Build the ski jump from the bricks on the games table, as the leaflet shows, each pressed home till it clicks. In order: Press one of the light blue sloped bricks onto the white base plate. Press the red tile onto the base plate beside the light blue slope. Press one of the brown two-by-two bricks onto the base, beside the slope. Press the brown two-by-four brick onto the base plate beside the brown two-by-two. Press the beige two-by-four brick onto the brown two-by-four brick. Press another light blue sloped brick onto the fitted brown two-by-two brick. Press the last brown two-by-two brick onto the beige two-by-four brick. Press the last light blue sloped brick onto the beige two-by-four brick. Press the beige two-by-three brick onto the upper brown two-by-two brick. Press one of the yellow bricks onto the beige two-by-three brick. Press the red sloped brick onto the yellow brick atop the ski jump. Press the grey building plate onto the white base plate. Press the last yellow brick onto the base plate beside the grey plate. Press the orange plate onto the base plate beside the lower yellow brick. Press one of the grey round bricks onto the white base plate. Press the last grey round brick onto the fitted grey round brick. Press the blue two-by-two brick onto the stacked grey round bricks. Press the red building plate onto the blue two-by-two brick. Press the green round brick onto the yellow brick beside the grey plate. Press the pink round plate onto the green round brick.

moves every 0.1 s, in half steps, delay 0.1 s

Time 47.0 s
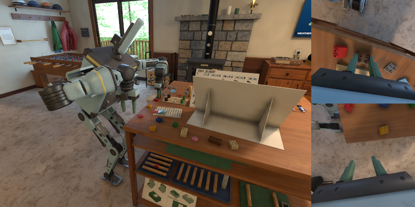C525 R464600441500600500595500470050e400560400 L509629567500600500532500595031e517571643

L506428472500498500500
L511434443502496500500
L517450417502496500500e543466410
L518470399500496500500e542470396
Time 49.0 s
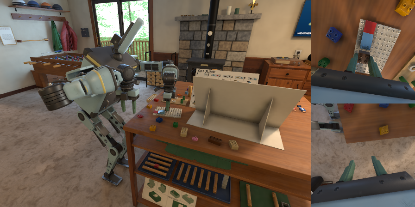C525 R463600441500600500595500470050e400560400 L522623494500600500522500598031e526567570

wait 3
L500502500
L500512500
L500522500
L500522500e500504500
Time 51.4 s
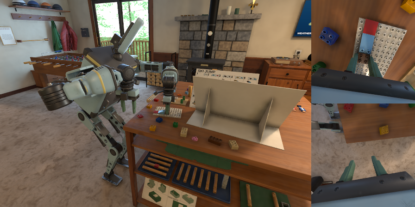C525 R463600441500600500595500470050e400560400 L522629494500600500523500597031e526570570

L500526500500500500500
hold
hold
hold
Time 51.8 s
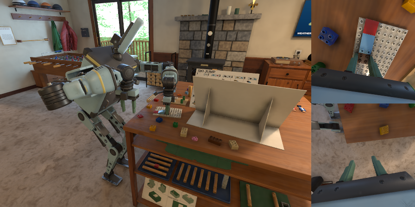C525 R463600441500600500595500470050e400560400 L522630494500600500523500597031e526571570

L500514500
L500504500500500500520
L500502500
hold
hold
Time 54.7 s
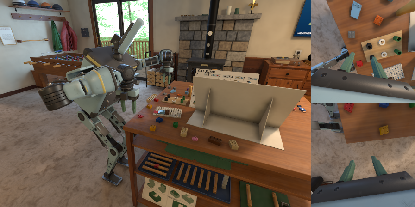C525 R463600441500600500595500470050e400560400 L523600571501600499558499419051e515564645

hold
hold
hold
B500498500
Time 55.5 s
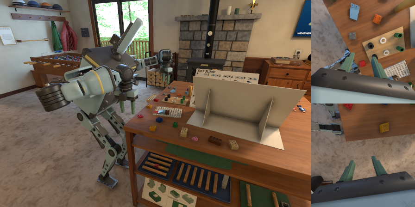C525 R462600438500600500595500470050e398560398 L522600570500600500553500415051e513564644

B497476501
B496472501
B496469500
B496466500
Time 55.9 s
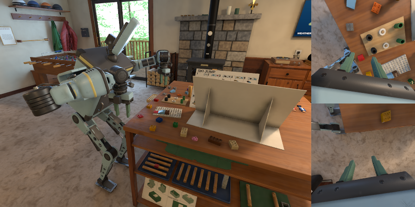C525 R456600429500600500595500470050e393560389 L516600561500600500554500416051e507564636

B495465501
B495464501
B495463501
L500500500 B495463501
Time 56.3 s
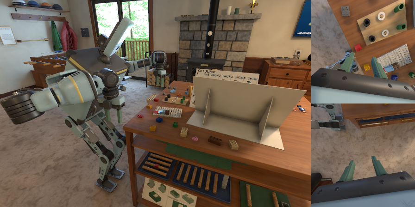C525 R448600415500600500596500470050e386560376 L507600548501600500554500416051e499564623

B495463501
B496464500
B496466500
B496469501
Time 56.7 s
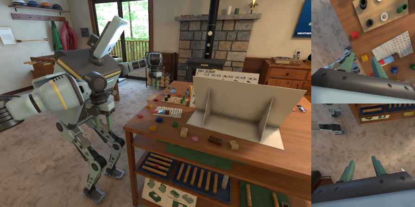C525 R440600402500600500596500471050e377560362 L499600534501600500554500416051e490565609

B496472501
B497475500
B497479500
B498483500
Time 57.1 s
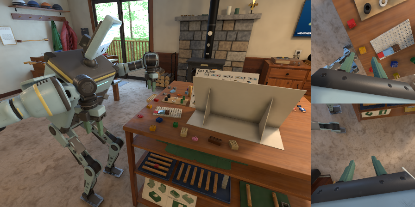C525 R434600391500600500596500471050e371560352 L493600524501600500554500416051e483565599

B498487501
B499492500
B500496500
B500498502
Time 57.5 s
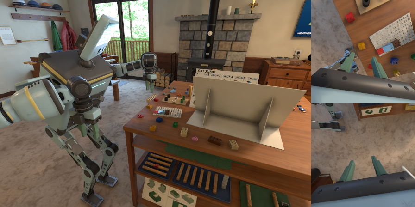C525 R431600387500600500596500471050e368560347 L490600520501600500554500416051e480565594

B500496507
B501493513
B501489518
B501486523
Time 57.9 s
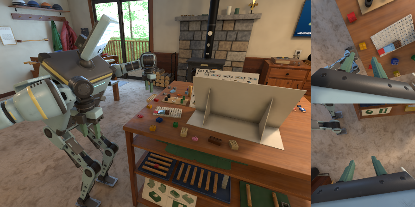C525 R433600387500600500596500473050e370560345 L489600521501600500556500417051e478565594

B501483529
B502480534
B502477538
B503475542
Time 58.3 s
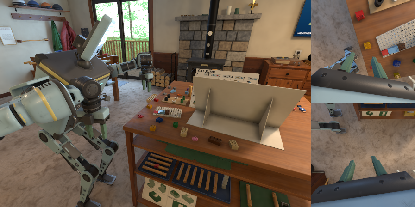C525 R441600386500600500598500482050e381560339 L483600525501600500564500423051e467565596

B503473546
B503470550
B503468554
B504467557
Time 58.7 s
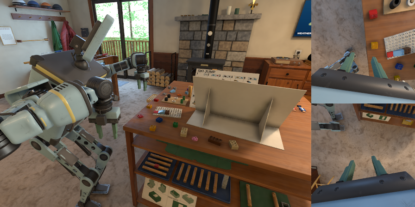C525 R454600385500600500600500499050e405560328 L473600529501600500576500434051e443565597

B505465559
B505464561
B504463563
B504462565
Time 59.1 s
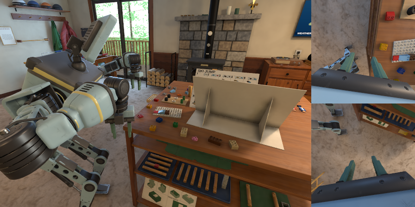C525 R467600387500600500599500515050e424560323 L463600532501600500585500447051e425565595

B505461566
B505461567
B505461566
B505461566
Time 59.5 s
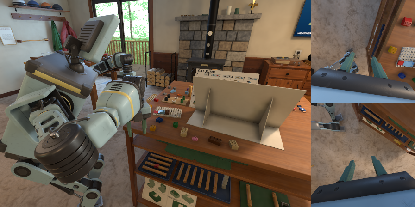C525 R482600392500600500594500534050e452560321 L449600533501600500594500465051e399565587

B505462565
B505462564
B504463562
B504465560
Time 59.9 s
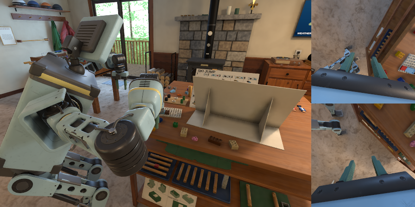C525 R497600401500600500584500554050e487560326 L434600531500600500599500487051e371565571

B504467557
B504469554
B503470551
B503472547
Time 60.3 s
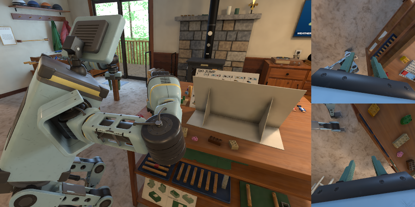C525 R506600409500600500575500566050e505560332 L424600529500600500600500502051e358565561

B503475543
B502478538
B502480534
B501483529
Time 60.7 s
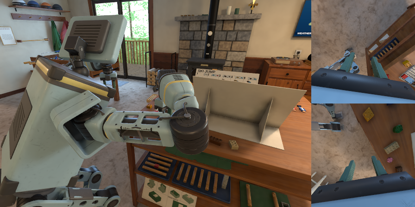C525 R513600416500600500566500575050e522560341 L416600525500600500599500514051e346565548

B501486524
B501489518
B501492513
B500495508
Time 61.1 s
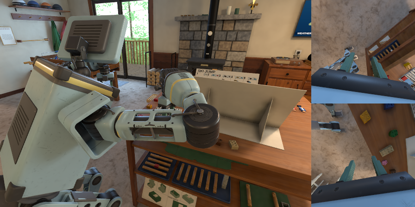C525 R516600421500600500561500579050e531560346 L413600523500600501598500521051e340565540

hold
hold
hold
hold
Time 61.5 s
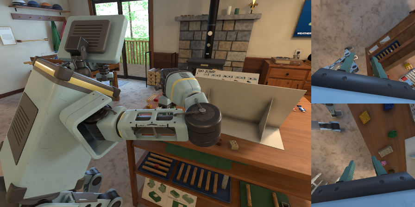C525 R516600421500600500560500580050e533560348 L412600522500600501598500522051e339565538

hold
R512504499
R527506498
R549512498
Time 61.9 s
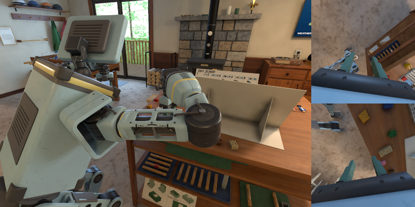C525 R518601421500600500560500580050e533560347 L412600522500600501598500522051e339565538

R568518499
R584522496
R593524496
R595524497
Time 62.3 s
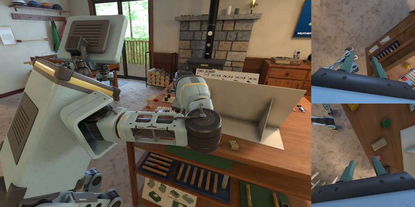C525 R533605420499600500560500580050e532563345 L412600522500600501598500522051e339565538

R596524499
R596524499e501502512
R595524497
R597526496
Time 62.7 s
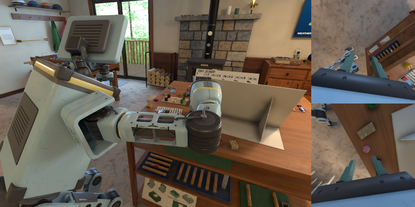C525 R554610420499600500560501580050e533565346 L412600522500600501598500522051e339564538

R593532498
R583536498
R568540499
R546544501
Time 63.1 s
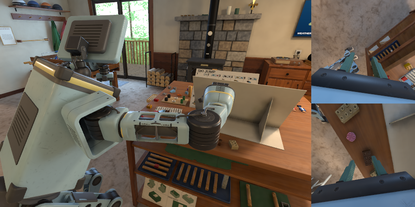C525 R573617419499600500560501580050e535566352 L412600522500600501598500522051e339564538

R525544501
R511536501
R502522501
R498512501499500498500
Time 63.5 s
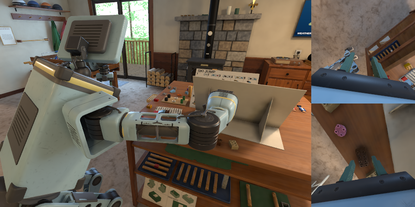C525 R578625418499600500560501580050e535570355 L412600522500600501598500522051e339564538

hold
hold
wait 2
R501506498
R501514496
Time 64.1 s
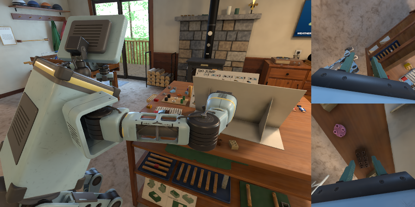C525 R578626419500600500560500580050e535570355 L412600522500600501598500522051e339564538

R501520496
R499522498502500499500
R500520500
R500514500
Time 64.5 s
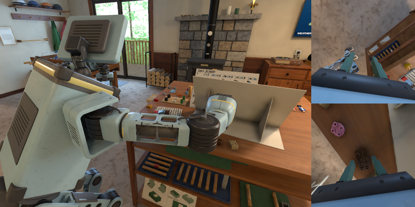C525 R578630418500600500560500580050e535571354 L412600522500600501598500522051e339564538

hold
R500502500
R500500500500500500460
R500500500500500500460
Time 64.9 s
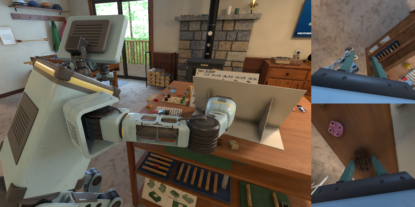C525 R578632418500600501560499580050e535572354 L412600522500600501598500522051e339564538

R500500500500500500460
R500500500500500500466
hold
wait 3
R500484500
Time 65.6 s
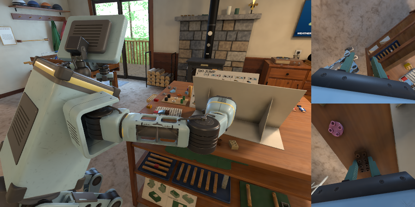C525 R578632418500600501560499580030e535572354 L412600522500600501598500522051e339564538

R498466501e499480498
R487442506500496500500
R472426512498492501500
R445432520498490501500
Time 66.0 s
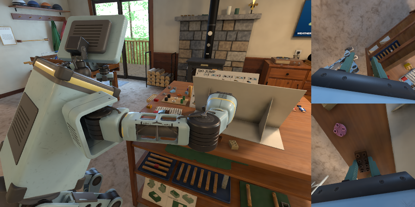C525 R577625418500600501560499580030e535569353 L412600522500600501598500522051e339565538

R424450531500488500500
R408472535500488500500
R403488539499488502500
R403496545499488502500
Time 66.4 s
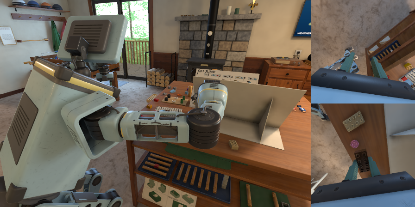C525 R559613425501600500552499586030e535565353 L412600522500600501598500522051e339564538

R406500555501488502500e506492536
R420500567501488502500e508488554
R434498582501488502500e507488575
R452500593500488500500
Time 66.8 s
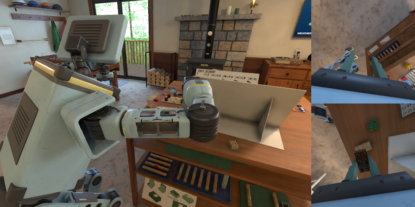C525 R541613438500600500544500590030e536563365 L412600522500600501598500522051e339564538

R467500601500488500500
R481500606500488500500
R489500605502488499500
R494500606502488499500
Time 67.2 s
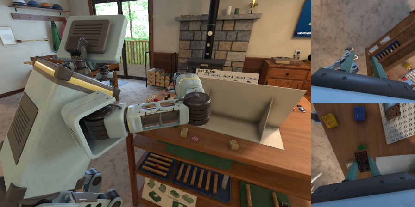C525 R534613461500600499535501594030e535563387 L412600522500600501598500522051e339564538

R496504606502488499500
R494512600500490500500
R495520589499490498500
R496534566501492498500
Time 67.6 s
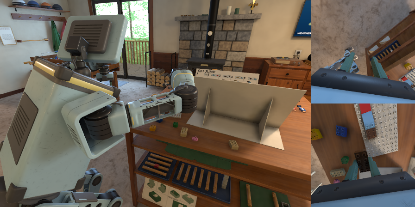C525 R533614480499600499528501596030e529564404 L412600522500600501598500522051e339564538

R499544538502494499500
R503540516502496499500
R503528503
R502514499
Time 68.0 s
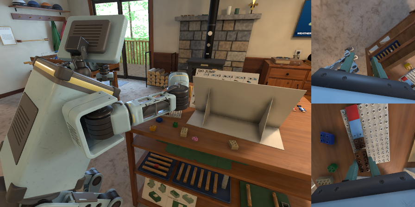C525 R532622490500600499524501597030e524568414 L412600522500600501598500522051e339564538

hold
R500500500
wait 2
R502500499
R504500499500502500500
hold
